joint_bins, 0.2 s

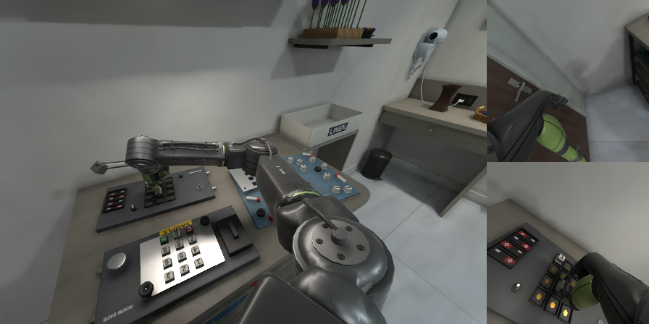R joints 77 45 -72 96 46 -92 76, 576 -263 53, 0 0 -100, 86 -51 0, 5, tips 15 32 124, 16 60 125, 7 45 62, -10 43 56, -22 41 51. L joints 19 86 20 110 87 -93 19, 385 445 226, 0 0 -100, -100 0 0, 96, tips 15 12 123, 21 -106 124, 4 -106 125, -13 -107 122, -28 -104 102. Torso joints 290. Base. Head -54 35. Camera 73 -70 476, 48 -66 -58, -81 -58 0

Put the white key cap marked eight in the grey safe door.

127 127 128 127 127 129 129 0 128 128 128 128 128 128 128 128 128 128 128 128 128 128 128 128 128 128 128 128 128 128 255 128 128 128 128 128 128 128 128 128 128 128 128 128 128 128 128 128 128 128 128 128
